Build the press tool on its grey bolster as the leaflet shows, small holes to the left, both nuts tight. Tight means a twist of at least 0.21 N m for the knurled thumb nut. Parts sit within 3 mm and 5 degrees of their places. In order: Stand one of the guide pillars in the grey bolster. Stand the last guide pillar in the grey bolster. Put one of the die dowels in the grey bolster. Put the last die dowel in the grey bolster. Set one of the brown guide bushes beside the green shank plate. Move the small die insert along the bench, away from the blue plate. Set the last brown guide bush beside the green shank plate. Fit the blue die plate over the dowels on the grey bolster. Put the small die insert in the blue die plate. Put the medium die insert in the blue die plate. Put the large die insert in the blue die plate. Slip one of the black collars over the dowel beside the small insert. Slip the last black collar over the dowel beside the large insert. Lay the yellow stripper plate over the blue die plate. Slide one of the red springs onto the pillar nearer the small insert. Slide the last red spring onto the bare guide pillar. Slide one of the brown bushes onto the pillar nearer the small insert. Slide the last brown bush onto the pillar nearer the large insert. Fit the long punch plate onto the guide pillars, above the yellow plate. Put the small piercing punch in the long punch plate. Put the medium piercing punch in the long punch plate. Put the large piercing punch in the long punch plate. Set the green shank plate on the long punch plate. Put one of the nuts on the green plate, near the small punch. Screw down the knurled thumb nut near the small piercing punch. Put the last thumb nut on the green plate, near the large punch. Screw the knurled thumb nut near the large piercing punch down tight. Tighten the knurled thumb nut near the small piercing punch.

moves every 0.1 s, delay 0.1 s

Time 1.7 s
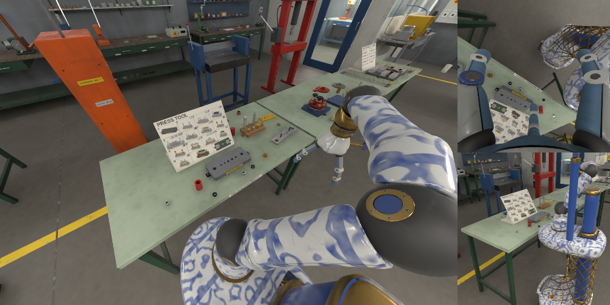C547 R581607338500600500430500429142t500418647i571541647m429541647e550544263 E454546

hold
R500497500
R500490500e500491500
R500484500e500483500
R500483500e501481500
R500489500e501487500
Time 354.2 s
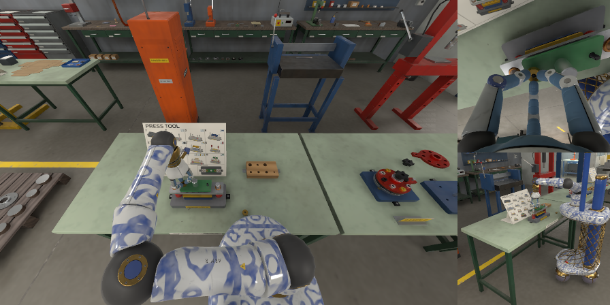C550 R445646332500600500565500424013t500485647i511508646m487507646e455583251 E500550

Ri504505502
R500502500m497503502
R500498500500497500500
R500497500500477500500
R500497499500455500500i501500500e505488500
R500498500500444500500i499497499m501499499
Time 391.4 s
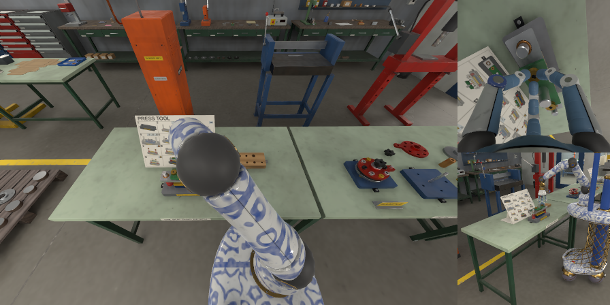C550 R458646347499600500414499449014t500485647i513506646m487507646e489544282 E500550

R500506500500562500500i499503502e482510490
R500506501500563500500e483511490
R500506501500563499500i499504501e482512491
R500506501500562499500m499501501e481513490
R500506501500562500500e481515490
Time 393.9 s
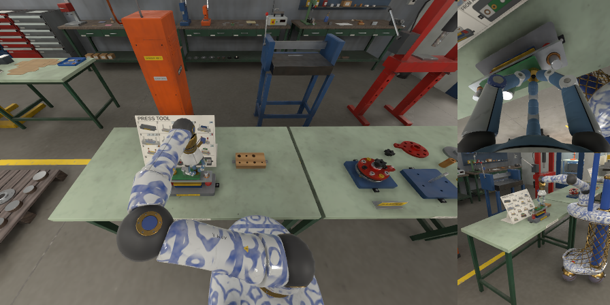C550 R458646347500600500556500417013t500485647i511507646m487506646e458576266 E500550

R500504498500501500500i503508503
R500501498
R500498498500497500500
R500497498500478500500m496506503
R500497500500458500500i501498499m501499500e506487501
R500498500500447500500i499494498m503495498
R500499500500444500500i499494498e508485502
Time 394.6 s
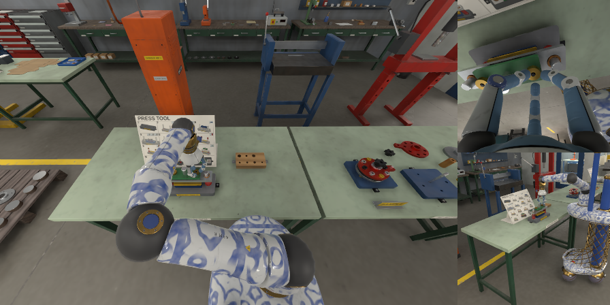C550 R458645347500600500578500438021t500485647i514514649m483513649e459573266 E500550

R501499500500444500500
R500500500500444500500
R500500500500444500500e511484504
R500500500500444500500
R500500500500444500500e511485505
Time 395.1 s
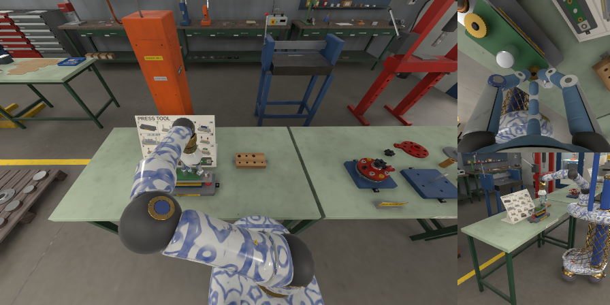C550 R458645347500600500594500534015t500485647i513508647m486508647e465564267 E500550

R501499501500445500500
R501500500500445500500
R500500500500444500500e514485507
R500500500500444500500
R500500500500445500500e513488507
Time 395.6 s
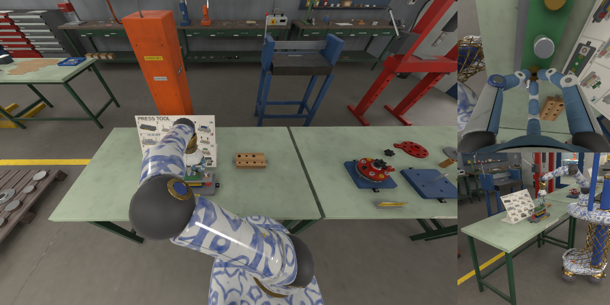C550 R458645347500600500520500598015t500485647i513508647m486508647e472556271 E500550

R500500500500445500500
R500500500500445500500
R500499500500444500500e514489509
R501499500500444500500
R500500500500445499500
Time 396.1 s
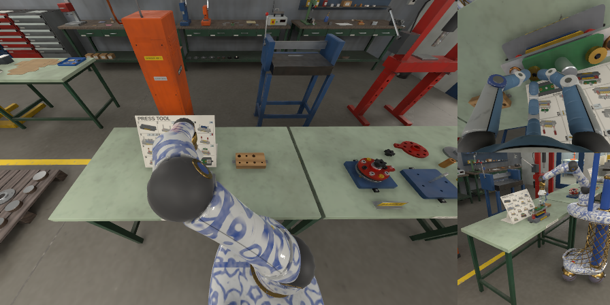C550 R458645347500600500427500568015t500485647i513508647m486508647e479549275 E500550

R500500501500445499500e513493509
R500500500500444500500
R500500500500444500500e513493508
R501500500500445500500
R500500500500448500500
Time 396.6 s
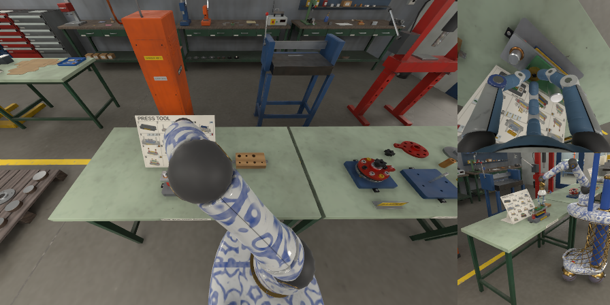C550 R458645347500600500404500474015t500485647i513508647m486508647e487545280 E500550

R500503500500467500500
R500506500500488500500
R500506499
hold
Rm500501501
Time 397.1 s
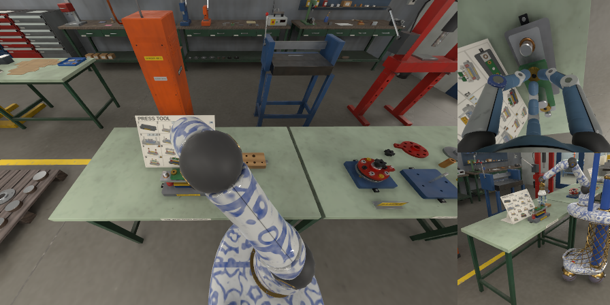C550 R458646347499600501428500430015t500485647i514508647m487507646e490544283 E500550

hold
R501505500499504499500i499499500e494504498
R501505500499525499500m500501502e489506495
R501505500500548499500m500501502e486507492
R501505499500559499500e484508491
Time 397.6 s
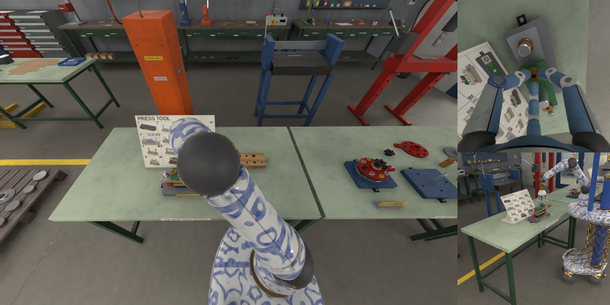C550 R458646347499600500419499441014t500485647i514507647m488508646e489544282 E500550

R501505499499562500500i498500499e482510490
R501505500499562500500i497501499e482511490
R501505500499562499500m498500502e482512491
R501505499499562499500e482513491
R501505499499563500500m497500503e482514490
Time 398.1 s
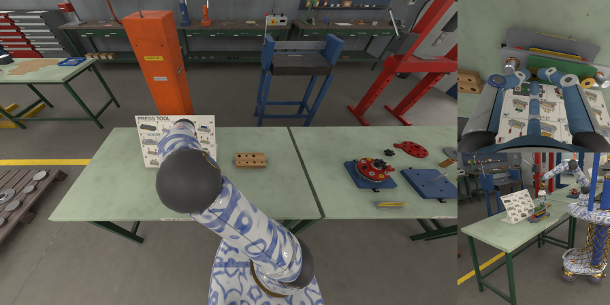C550 R458646347499600501406499534014t500485647i515507647m489508646e481548277 E500550

R501505499499563500500i496500499m496500503e481515491
R500505499499562500500e481516491
R500505500499562500500m495500503e482517491
R500505499500562500500i495500498m494500503e483518492
R500505499500562500500i495500498e483519492
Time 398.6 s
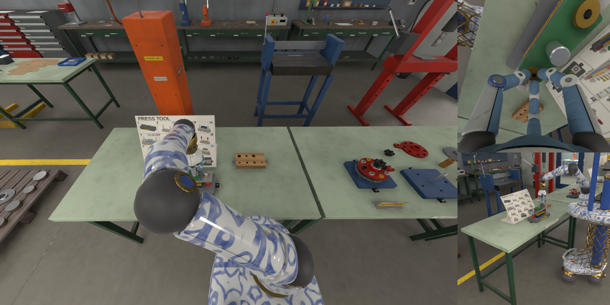C550 R458646347500600500500500600013t500485647i515508647m490507646e472555272 E500550

R500505499499562501500m493501503e484519493
R500505500499562501500i495499498m492502503e484520494
R499505499500562500500i495499498e485520494
R499504499500563500500i495499498m491503504e486520494
R499504500500562501500e487520495
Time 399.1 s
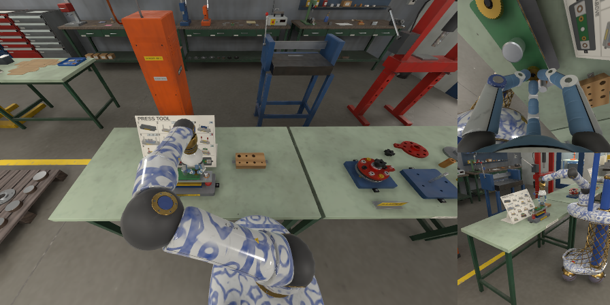C550 R458647347500600500590500545013t500485647i513508647m489506646e464564268 E500550

R499504500500562501500m491504504e488520496
R499504499500562500500e489520496
R499504499500562500500t500500499e489520496
R499504500500558500500i497498499m491505504e490519497
R499504500500537500500i498498499
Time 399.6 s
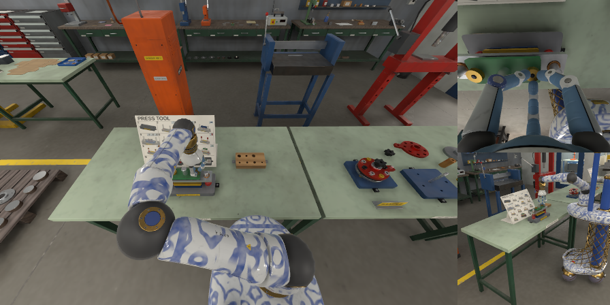C550 R458646347500600500586500448013t500485647i512508646m488506646e459574266 E500550

R498504500501516500500
Ri499499499
Rt500500501m491504505
R499503500500500500500t500496501i503501500m487506505
R499496500t500491500i509505500m481510504
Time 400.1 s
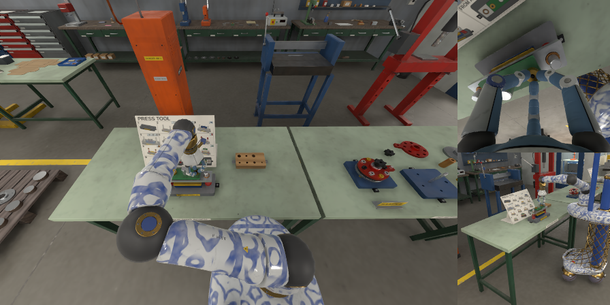C550 R458647347500600500555500417013t500485646i511507646m488507646e457577266 E500550

R498490500500497500500t500490500i512506500m477512503
R498490500500478500500i509505501m487507500
R500495500500456500500m502499498e507486500
R501499500500446500500m508496498e508485501
R500500500500443500500
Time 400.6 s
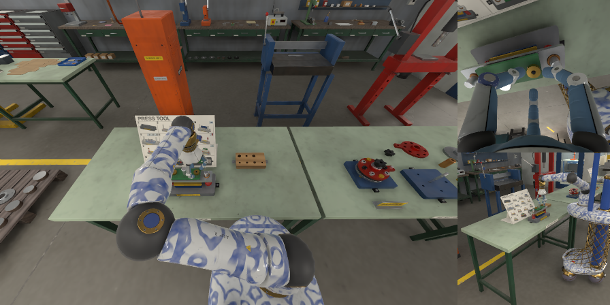C550 R458644347500600500579500438041t500475647i522513646m470517648e460572266 E500550

R500500500500443500500e510483502
R500499500500443500500m502499499
R500499500500444500500
R500499500500443500500e512484504
R501500500500443500500
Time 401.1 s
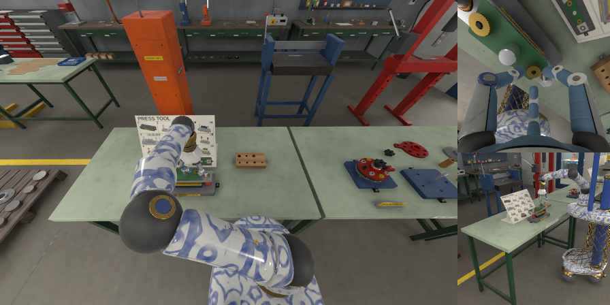C550 R458644347500600500593500537036t500474647i522513647m477513647e466563268 E500550

R501500500500443500500e513485505
R501500500500444500500
R500500500500447500500
R500503500500466500500
R500506500
